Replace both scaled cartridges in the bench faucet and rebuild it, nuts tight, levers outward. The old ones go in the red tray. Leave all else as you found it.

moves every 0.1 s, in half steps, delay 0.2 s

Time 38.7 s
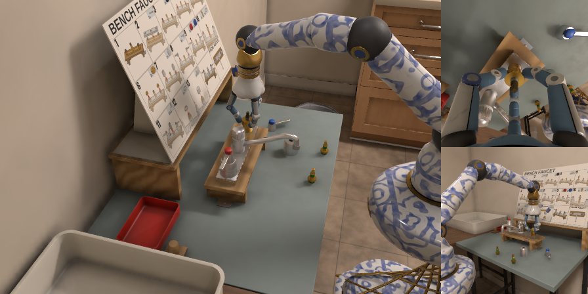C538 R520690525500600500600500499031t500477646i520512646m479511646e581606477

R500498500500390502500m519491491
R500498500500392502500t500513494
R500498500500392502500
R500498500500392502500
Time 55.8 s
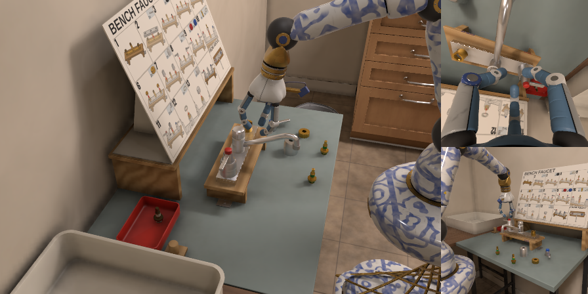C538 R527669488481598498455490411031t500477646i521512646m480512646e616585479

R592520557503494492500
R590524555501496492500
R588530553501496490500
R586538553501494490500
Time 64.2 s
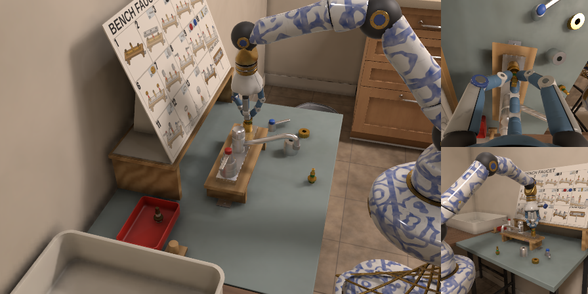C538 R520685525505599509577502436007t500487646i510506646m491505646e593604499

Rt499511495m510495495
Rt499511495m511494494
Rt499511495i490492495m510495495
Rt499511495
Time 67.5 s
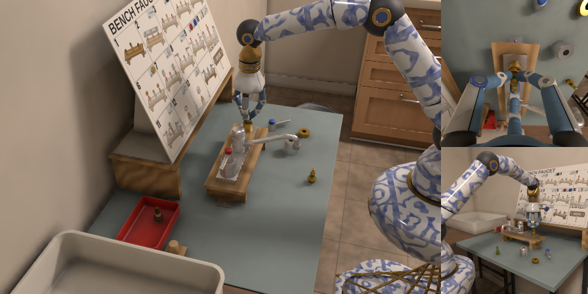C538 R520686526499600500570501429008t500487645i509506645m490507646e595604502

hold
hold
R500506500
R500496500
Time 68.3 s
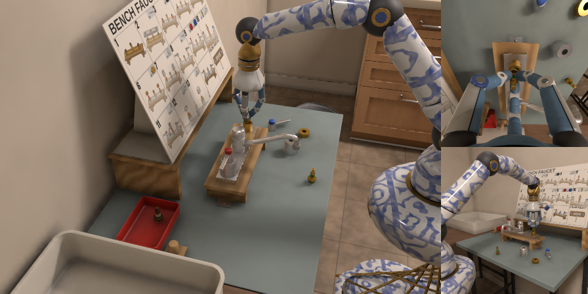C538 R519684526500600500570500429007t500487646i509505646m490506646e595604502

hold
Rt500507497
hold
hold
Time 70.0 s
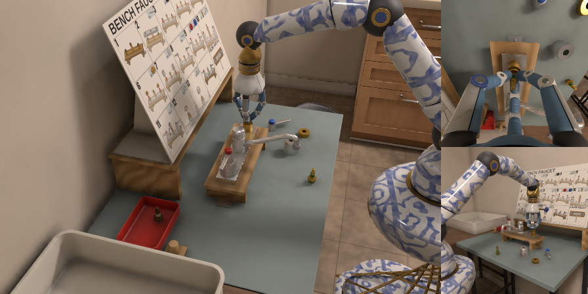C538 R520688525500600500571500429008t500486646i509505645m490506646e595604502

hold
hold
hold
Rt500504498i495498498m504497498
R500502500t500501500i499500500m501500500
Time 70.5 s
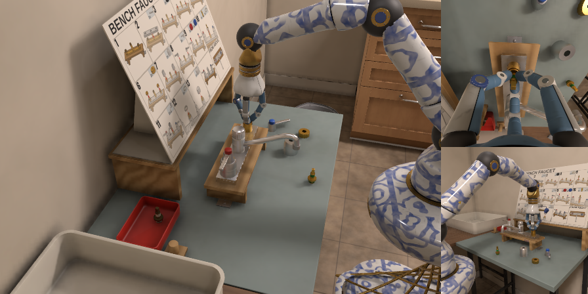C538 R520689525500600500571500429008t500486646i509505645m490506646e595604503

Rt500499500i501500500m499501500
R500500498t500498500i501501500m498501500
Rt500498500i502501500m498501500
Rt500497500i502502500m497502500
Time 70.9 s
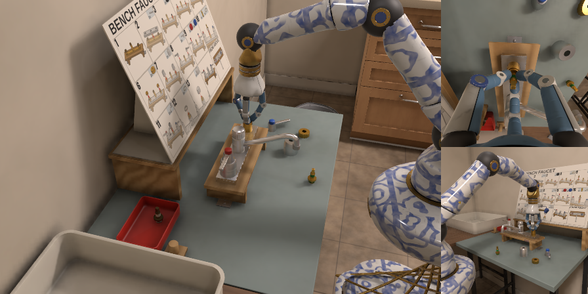C538 R520689525500600500571500429010t500485647i510506646m489507646e595604503

R500498500t500492500i509506500m492505500
R500494502t500487500i515509500m487507500
R502482502t500488500i514508501m487507501
R508472503500498500500t500492500
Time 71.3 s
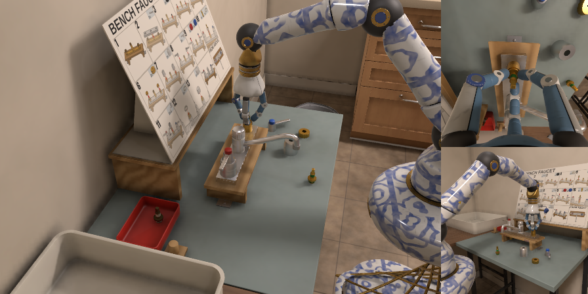C538 R520688525500600500571500430022t500479647i515509646m484510646e595604502

R529480511m495503500
R552498521500498500500
R573516529500496500500
R584528533
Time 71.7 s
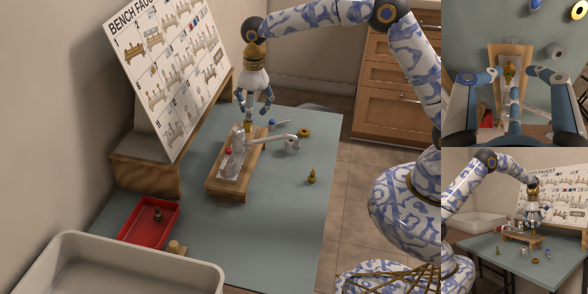C538 R524685527500600500572500430045t500469647i526515647m474515647e598601502

R586536535500498500500
R584540533500496500500
R584544531
R582548532500498498500
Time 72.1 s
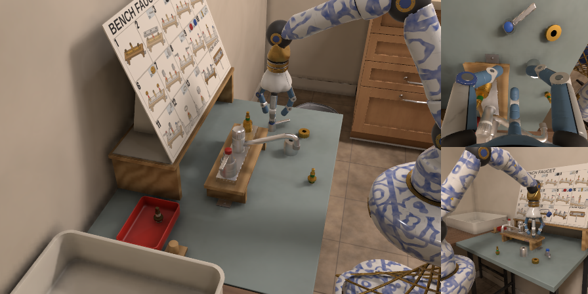C538 R542691534499600500573500432046t500469647i527515647m473516646e609595503

R580550532500498498500e537498522
R571550529502496500500e540506534
R555548522e534510537
R535540512500498500500e521514532
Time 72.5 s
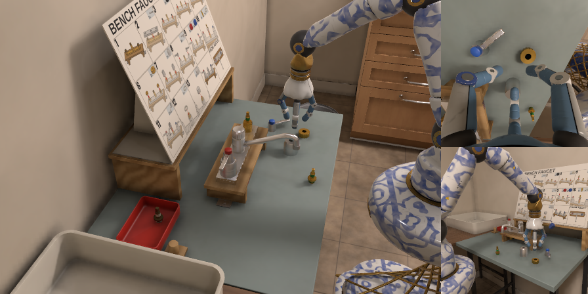C538 R560702541500600500575500434046t500469647i527515647m473516646e617594506

R517524506e510510519
hold
R500500500
hold
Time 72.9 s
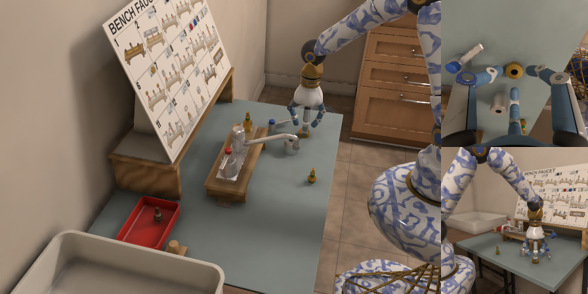C538 R567709543500600500576500435046t500469647i527515647m473516646e623596512

hold
R500512500e501508512
R500524502e502514524
R500528502e498514522
R500522500e495512513
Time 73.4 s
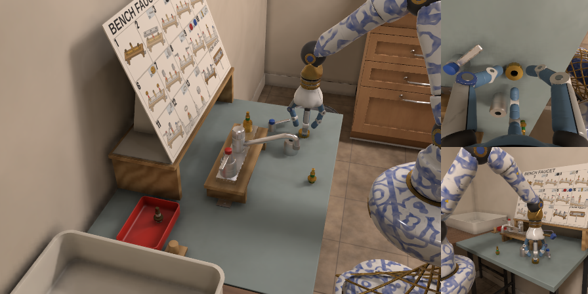C538 R567711543500600500576500435046t500469647i527515647m473516646e623596513

R500512498
R500504500
hold
hold
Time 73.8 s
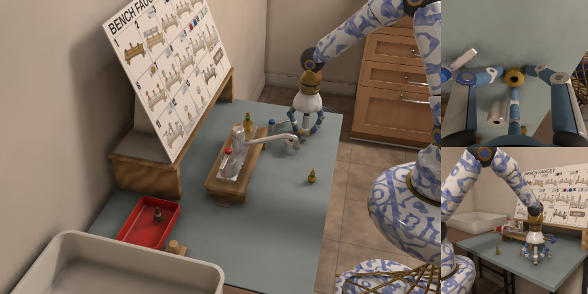C538 R567715543500600500576500435046t500469647i527515647m473516646e622599516

hold
Rt500505500i495497500m504497500
R500502502
Rt500505500
R500498500t500505500i495497500m504498500
Rt500505500i495497500m504498500
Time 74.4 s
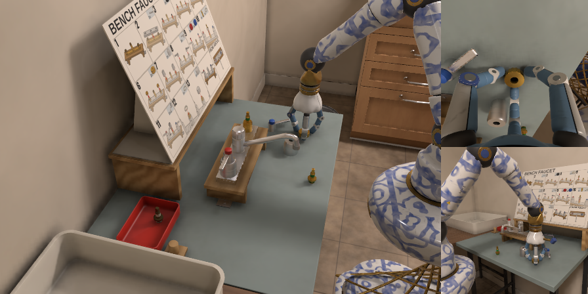C538 R567715543500600500576500435038t500473647i523513647m476514646e622599516

Rt500505500i495497500m504498500
Rt500503499i496498498m503498499
R500496500t500509496i489493494m511494495
R498474498500494500500t500514493i482489490m518490491
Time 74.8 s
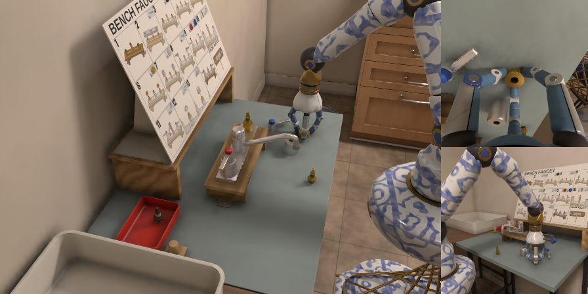C538 R567715543500600500576500435033t500476647i521512648m478513647e622599516

R489446495500488500500t500516493i481489490m519489490e519484488
R468426487500486500500t500515493i481489490e515486488
R448420481500484500500e501490486
R433422475500484500500
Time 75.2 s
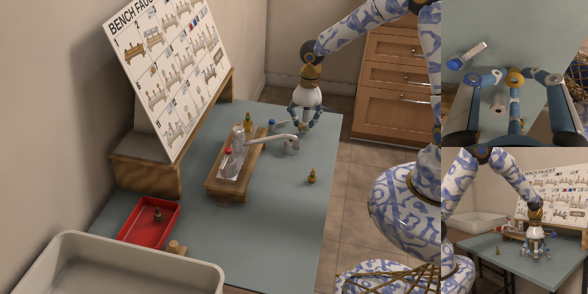C538 R565707543500600500579500439030t500478646i519512646m479512646e624597515

R427426471500484500500
R422432470498482500500
R420438468498482500500
R418442468500484500500
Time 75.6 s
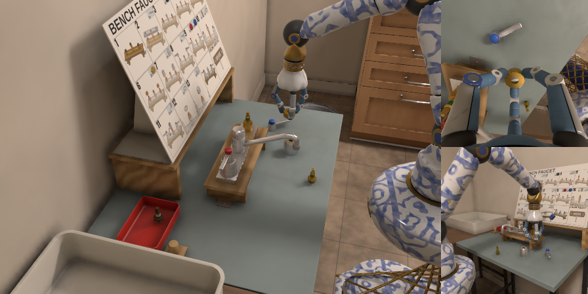C538 R550690537500600500586500449030t500478646i519512646m479512646e622596511

R414446467500484500500
R414456467500484500500
R418468468500484500500
R437492476500484502500
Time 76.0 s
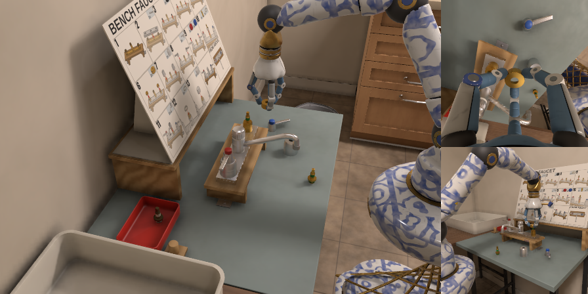C538 R532678530500600500592500461030t500478646i519512646m479512646e611599511

R460512486500486502500
R481512494500490502500
hold
R502500500
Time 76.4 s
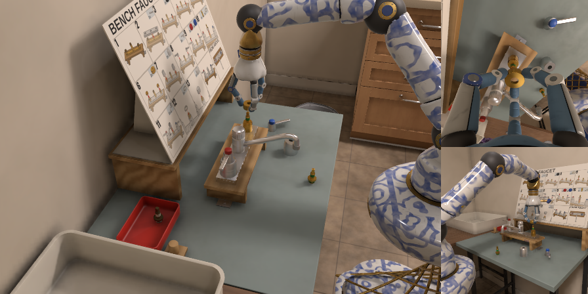C538 R520677526500600500596500471030t500478646i519512646m479512646e600606511

hold
R500500500
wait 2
R498502502
R498504502
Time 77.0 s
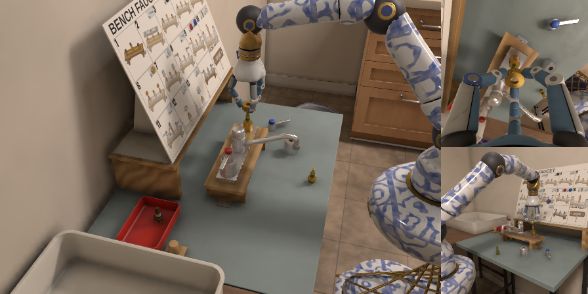C538 R520677526500600500596500472030t500478646i519512646m479512646e600606511

R498510502
R500516500
R500524500
R500532500
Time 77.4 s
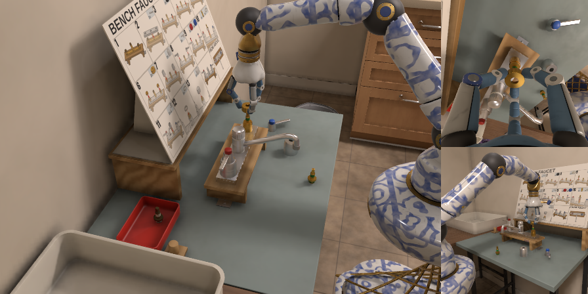C538 R519679526500600500596500472030t500478646i519512646m479512646e599607511

R500538498
R500538498
R500530500
R500520502
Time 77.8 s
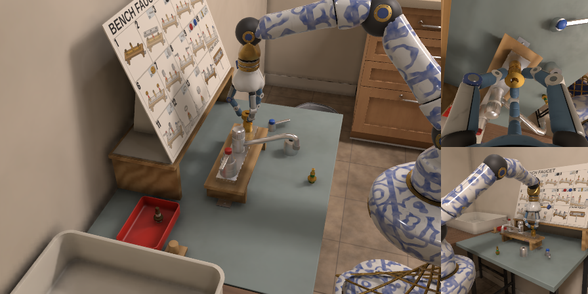C538 R519686526500600500596500472030t500478646i519512646m479512646e599608513

hold
Rt500514494i482487490m519490491
R500502500
hold
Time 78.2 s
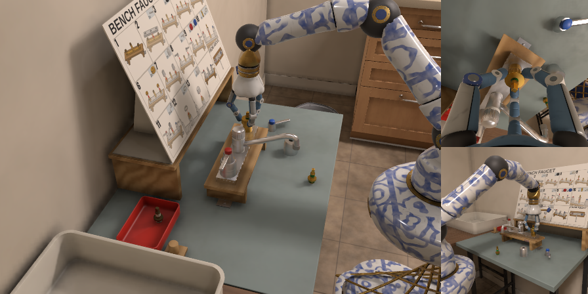C538 R519690526500600500596500472030t500478646i519512646m479512646e598609513

hold
hold
Ri481489489
hold
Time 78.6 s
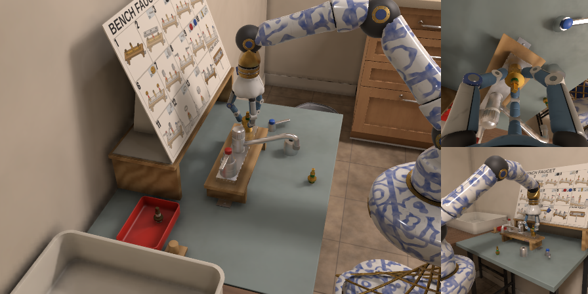C538 R519690526500600500596500472030t500478646i520511646m480513646e598610513

R500498502500508500500
R500498500500546498500
R500498500500588498500i481490490m518488490
R500498500500608498500
R500498498500610498500
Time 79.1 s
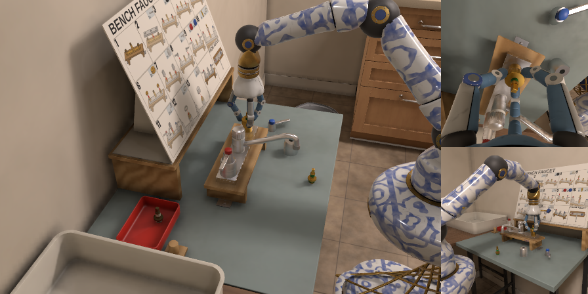C538 R520690526500600500587500450030t500478646i520510646m480513646e598609513

R500498498500610498500
R500498498500610500500i480491490m517488491
R500498500500610498500
R500498500500610498500
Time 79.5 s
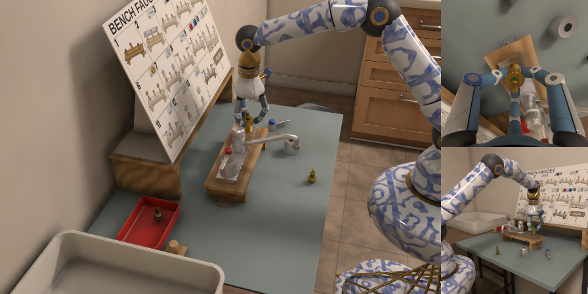C538 R520690526500600500522500402030t500478646i520510646m480513646e596606507

R500498498500610498500e494494483
R500498500500610498500i479492490m516487491
R498498500500612498500
R498498500500610498500
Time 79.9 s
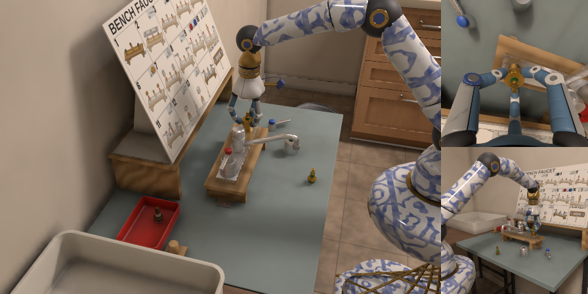C538 R520690525500600500443500418030t500477646i520510646m480513646e595604503

R498500500500610498500
R500500500500610498500
R500500500500610498500
R500500502500610498500
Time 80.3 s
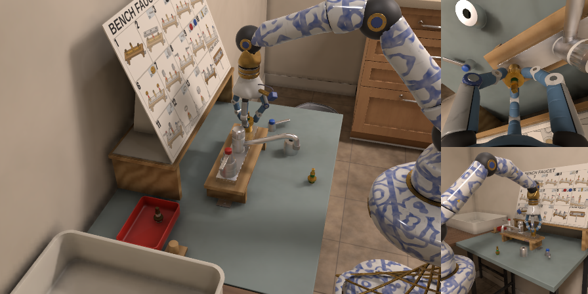C538 R520690525500600500401500486030t500477646i520511646m479512646e593604498

R500500502500610498500
R500500502500610498500
R500500502500610498500
R500500500500610498500
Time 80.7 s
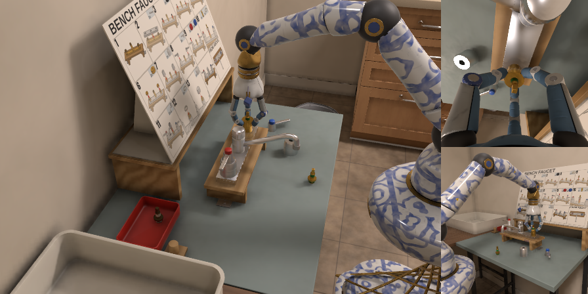C538 R520690525500600500423500564030t500477646i520511646m479512646e590603493

R502500500500612498500
R502500500500610498500
R502500500500610498500
R502500500500610498500
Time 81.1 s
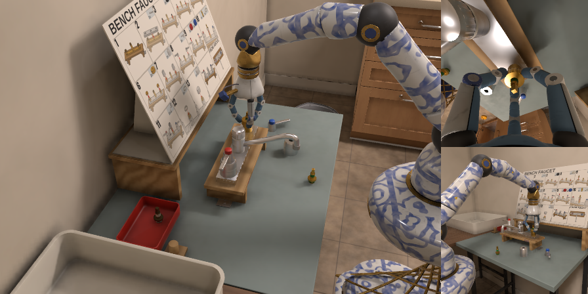C538 R520690525500600500495500600030t500477646i520511646m479512646e588603489

R502502500500610498500
R502502500500610498500
R502502500500610498500e492502485
R502502498500610498500
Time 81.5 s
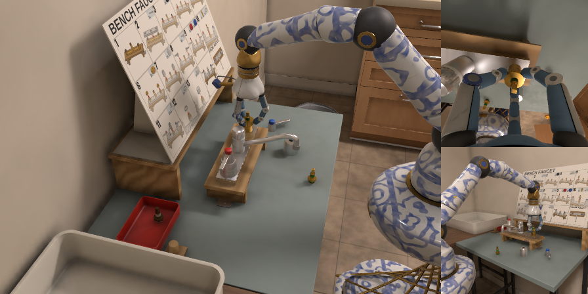C538 R520690526500600500571500571030t500477646i519511646m479512646e585604484

R502502498500610498500
R502502498500606498500
R502502498500592498500
R500502498500578498500
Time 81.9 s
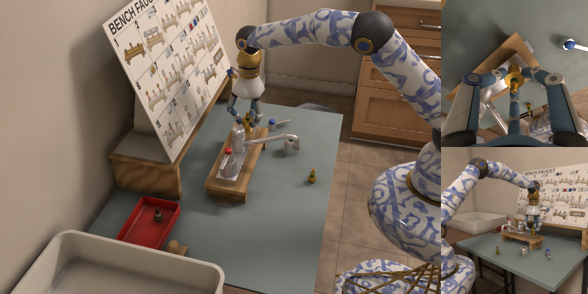C538 R520690526500600500600500496030t500477646i519511646m479512646e583605481

R500502498500568498500e483514476
R500502498500544500500e483514472
R500502498500518500500
hold
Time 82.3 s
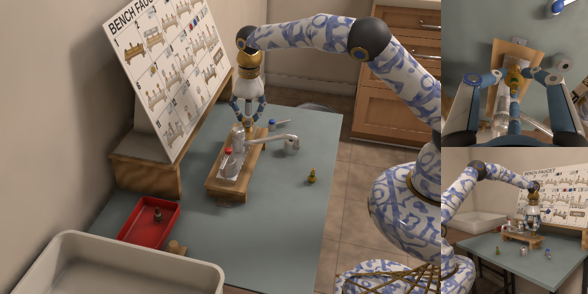C538 R520690526500600500583500444030t500477646i519511646m479512646e581607476

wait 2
Rt500509496i488496495m510492495
R500500498t500502499i498499499m502499499
Rt500499500i501500500m499500500
Rt500499500i501501500m499501500
Rt500498500i501501500m498501500
R500500500500492500500t500498500i501502500m498501500
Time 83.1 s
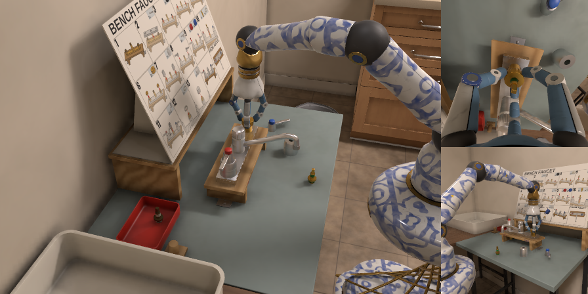C538 R520690525500600500580500440033t500475647i521511646m478513646e580608474

R500500500500454500500t500497500i502502500m497501500
R500498500500412502500m499500500
R500498500500394502500t500498500i502501500
R500498502500390502500i502501500m500501500
